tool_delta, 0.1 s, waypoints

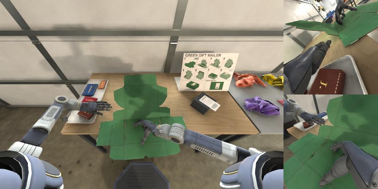R -18 599 212, -63 74 -25, -37 1 93, 96, tips 15 -12 123, 24 106 124, 6 106 125, -10 41 66, -22 39 60. L -307 635 364, 33 94 6, -93 34 -16, 30, tips 56 -104 75, 27 -144 96, 5 -154 102, -18 -145 97, -40 -123 85. Base. Head 0 49. Camera 1401, 0 75 66, 100 0 0

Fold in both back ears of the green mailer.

R493498506503500503500t500500499i500500500m494494502r500500501l500500500 L521474513493501501501t500500500i500500500m500500500r500500500l500499500 B500500501 E504500
